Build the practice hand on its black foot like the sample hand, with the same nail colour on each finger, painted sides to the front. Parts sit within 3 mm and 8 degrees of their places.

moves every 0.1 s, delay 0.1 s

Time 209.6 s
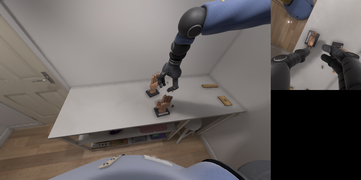C548 R550603358500600500444499583028t500474677i515524678m485525679e648487319

R518474540500499500500t500503500i500497500e497480487
R521487547500498500500t500502499i500498499m500497499e494485494
R523500548501498499500t500501500e496501505
R525510550501498499500i500500501m500501500e499514513
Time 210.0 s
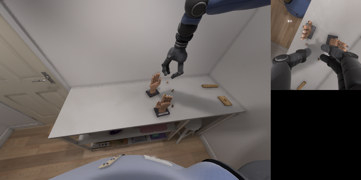C548 R558594374499600499442500582024t500476676i515522678m485522678e646481316

R527521553501498499500t500502500i500499500m500499500e499524520
R528533556501498499500m500499500e496527524
R528545557501498499500t500500501i500499500m500499500e492529528
R528555559502498499500t500499500e489533531
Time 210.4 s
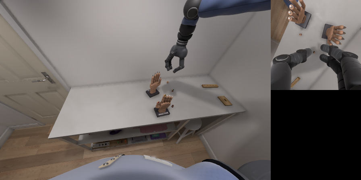C548 R570603398499600498440501580021t500478676i515522678m485522678e644489323

R527561557502498499500t500499500e487537532
R529565556502498499500e484541534
R526566552502498499500e482543533
R524567547502498499500e480546532
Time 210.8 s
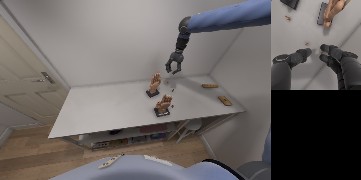C548 R584633427499600498437501578022t500477676i515521678m485521678e635509341

R520564539503498499500e481545528
R515559532
R511551523502499499500e487548520
R507541516e494548513
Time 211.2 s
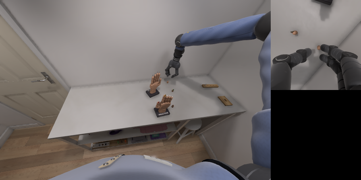C548 R592660444499600498435501576022t500477676i515521678m485521678e627527351

R504530509e498541508
R501519502e500528504
R499509499e500517502
hold
